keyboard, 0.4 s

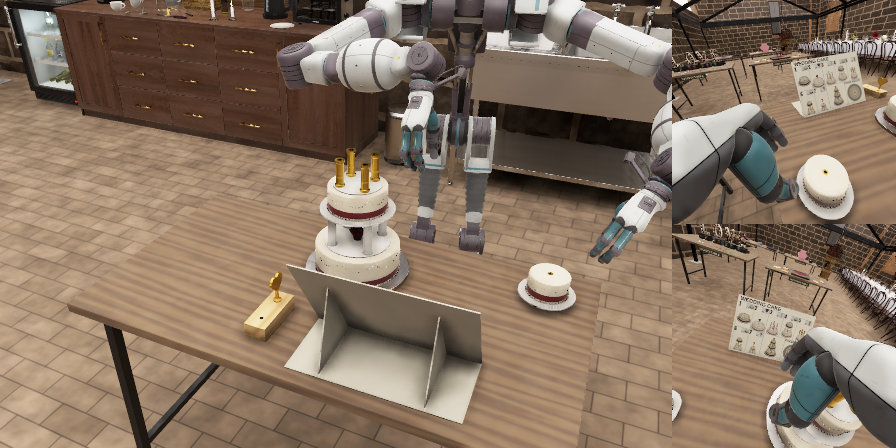R 225 634 1407, 21 97 -12, -58 3 -81, 62, tips 21 17 153, 30 99 154, 6 99 154. L 647 800 1240, -43 89 14, 46 9 88, 62, tips 21 -17 153, 30 -99 154, 6 -100 154. Base. Camera 1750, -1 51 86, 100 1 0

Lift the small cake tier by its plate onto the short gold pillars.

R> d71 f53 s25 k4 q3 l6 L> a3 f87 w1 i10 q2 j11
